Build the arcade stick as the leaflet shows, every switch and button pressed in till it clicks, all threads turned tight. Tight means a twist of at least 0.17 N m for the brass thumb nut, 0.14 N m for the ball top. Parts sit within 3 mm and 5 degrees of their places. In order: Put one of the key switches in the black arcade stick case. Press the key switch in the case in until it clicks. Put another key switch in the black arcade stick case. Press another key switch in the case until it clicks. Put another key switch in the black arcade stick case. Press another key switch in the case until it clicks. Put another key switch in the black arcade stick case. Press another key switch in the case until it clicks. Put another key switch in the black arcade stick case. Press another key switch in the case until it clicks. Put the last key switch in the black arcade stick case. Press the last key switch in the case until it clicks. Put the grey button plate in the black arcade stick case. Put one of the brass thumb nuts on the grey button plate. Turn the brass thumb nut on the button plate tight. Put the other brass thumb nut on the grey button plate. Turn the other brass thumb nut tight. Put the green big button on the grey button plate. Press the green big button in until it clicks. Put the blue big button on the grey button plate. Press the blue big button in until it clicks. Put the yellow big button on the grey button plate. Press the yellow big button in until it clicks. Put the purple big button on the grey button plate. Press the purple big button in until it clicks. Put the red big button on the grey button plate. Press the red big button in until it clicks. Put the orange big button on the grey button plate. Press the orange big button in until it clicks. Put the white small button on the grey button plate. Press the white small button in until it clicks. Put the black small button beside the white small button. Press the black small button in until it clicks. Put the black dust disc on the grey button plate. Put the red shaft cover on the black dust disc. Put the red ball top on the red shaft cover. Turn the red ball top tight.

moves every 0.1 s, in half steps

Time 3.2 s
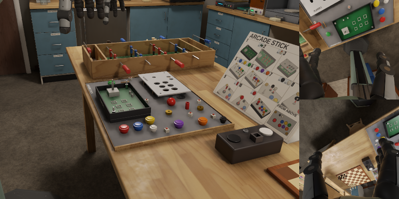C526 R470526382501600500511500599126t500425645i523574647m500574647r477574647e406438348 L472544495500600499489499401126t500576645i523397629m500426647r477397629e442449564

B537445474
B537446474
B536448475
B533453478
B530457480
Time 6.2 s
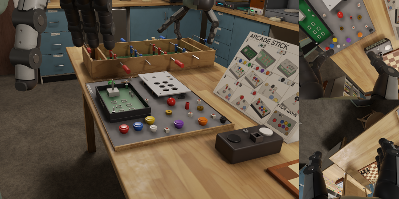C526 R479525326501600499524500597126t500425645i523574647m500574647r477574647e410438297 L539556469495600501597505476076t500552645i523397629m500458647r477397629e481460506

L535580524500470500500t500491500m500512500
L517596513500490498500t500491500m500512500
L506604504t500491500m500512500
L500604500t500491500m500512500
L498606498t500491500m500506500
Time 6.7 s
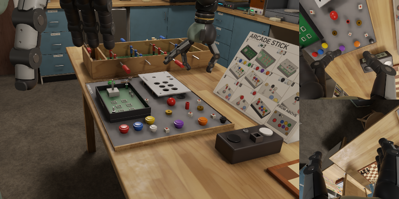C526 R478525326501600499524500597126t500425645i523574647m500574647r477574647e410438297 L543583471495600501599505485047t500541645i523397629m500476647r477397629e487476503

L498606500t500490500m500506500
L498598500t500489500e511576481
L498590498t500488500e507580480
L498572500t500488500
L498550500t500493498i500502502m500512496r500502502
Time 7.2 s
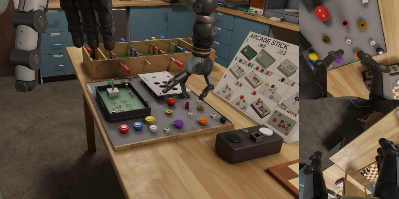C526 R479526326501600499524500597126t500425645i523574647m500574647r477574647e410438297 L543607472495600501599505485028t500526645i523397629m500480647r477397629e489494498

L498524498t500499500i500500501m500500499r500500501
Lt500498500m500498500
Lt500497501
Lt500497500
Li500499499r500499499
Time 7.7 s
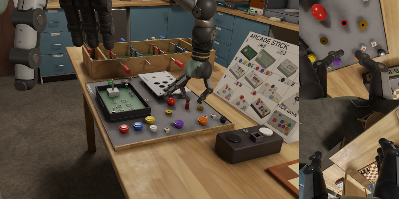C526 R478525326501600499524500597126t500425645i523574647m500574647r477574647e410438297 L543609471495600501599505485024t500522645i523399630m500481646r477399630e489496497

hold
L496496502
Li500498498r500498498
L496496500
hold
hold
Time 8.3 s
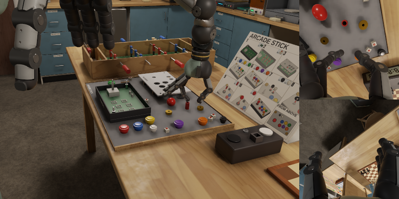C526 R478525326501600499524500597126t500425645i523574647m500574647r477574647e410438297 L543609472495600501599505485024t500522645i523399631m500480646r477399631e489496498

hold
L504484496502506500500
L514472493506514498500
L537476482514536495500
L554490471523558491500e516520401
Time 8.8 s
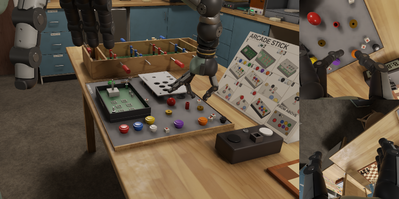C526 R478525327501600499524500597126t500425645i523574647m500574647r477574647e410438297 L549605469498600509594505466024t500522645i523399631m500480646r477399631e491494491

L556500465527564488500e510532402
L544512473523558487500
L529522484515536491500
L512530495504512494500
L502522498
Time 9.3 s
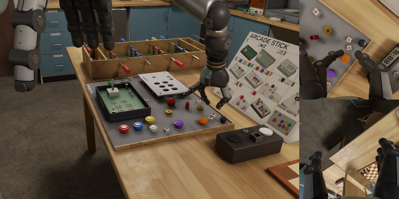C526 R478525326501600500524500597126t500425645i523574647m500574647r477574647e410438297 L558611464510597521578505437024t500522645i523399631m500480646r477399631e492501474

hold
L498498500500500500500
hold
L496498502
L496502504
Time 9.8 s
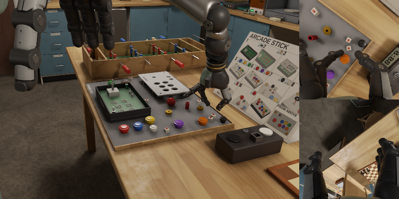C526 R479525326501600500524500597126t500425645i523574647m500574647r477574647e410438297 L559611464510597521578505437024t500522645i523399631m500480646r477399631e492502474

L496516504
L494532504
L494540502
L498540500e482556465
L496534500e482556463
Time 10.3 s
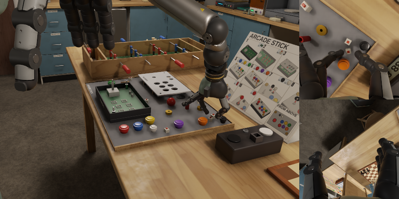C526 R479526326501600500524500597126t500425645i523574647m500574647r477574647e410438297 L558621465510597521578506438024t500522645i523399631m500480646r477399631e490510469

L494526502e484542465
L496512502
hold
hold
hold
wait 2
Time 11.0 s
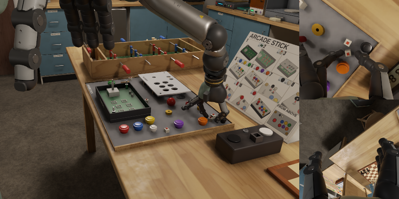C526 R478525326501600500524500597126t500425645i523574647m500574647r477574647e410438297 L558624464510597521578505438023t500522645i523399631m500480646r477399631e488515465

L494496504
L492496505
hold
hold
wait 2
L494498502t500497500i500498498m500503500r500498498
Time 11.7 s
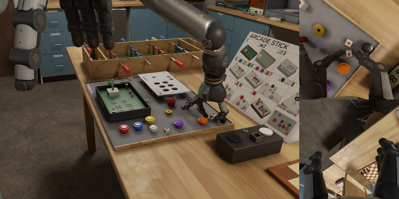C526 R478525326501600500524500597126t500425645i523574647m500574647r477574647e410438297 L558623465510597521578505438023t500522645i523399631m500480646r477399631e488514467

L492500503t500496500m500504500
Lt500496500m500504500
Lt500496500m500504500
Lt500495500m500504500
Lm500504500
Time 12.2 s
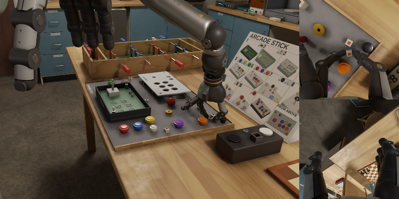C526 R478525326501600500524500597126t500425645i523574647m500574647r477574647e410438297 L558624465510597521578505438014t500518645i523400631m500486646r477400631e488514467

Lt500495500m500504500
L494496506t500499500m500501500
L492484505t500494498i500499499m500509497r500499499
L490466505t500489495i500502501m500517492r500502501
L480446507i500505504r500505504
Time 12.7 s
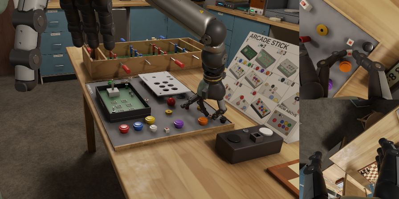C526 R479526326501600500524500597126t500425645i523574647m500574647r477574647e410438297 L557620465510597521578505437009t500515645i523401633m500488646r477401633e490510472

L465436510500498500500t500494497i500507505m500509496r500507505
L455450509500488500500t500494498i500505504m500510496r500505504
L447472511500476502500t500492497i500503502m500513495r500503502
L429488514500468502500t500490496m500515493
L413494517500464502500t500492497i500501500m500513495r500501500
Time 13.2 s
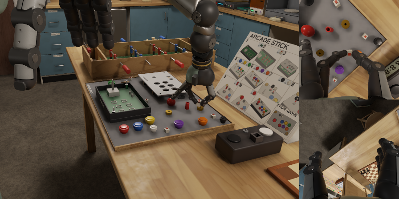C526 R478525326501600500524500597126t500425645i523574647m500574647r477574647e410438297 L545610468507597522586505450009t500515644i523411640m500488646r477411640e490500490

L403498518500464502500t500490496i500502501m500515493r500502501
L401500518500464500500t500489495i500504502m500517492r500504502
L399500520500464500500t500487495i500505503m500519491r500505503
L401500520500464502500t500486494i500505503m500521489r500505503e483500547
L401500518500464502500i500504502r500504502e488488535
